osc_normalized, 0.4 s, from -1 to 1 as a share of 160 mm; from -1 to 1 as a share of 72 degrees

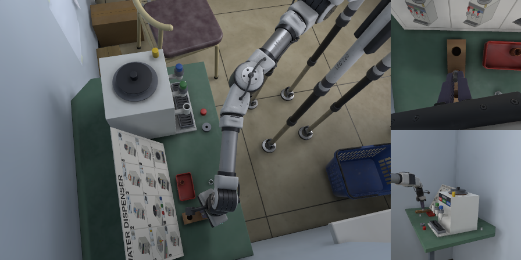R 761 499 52, 20 3 -98, 16 -99 1, 9. Base. Camera 868 558 1121, -15 -32 -94, -95 30 5

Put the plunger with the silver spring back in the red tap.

[-0.002, -0.025, 0.117, 0.000, 0.000, 0.000, 0.89, 0.000, 0.000, 0.000]
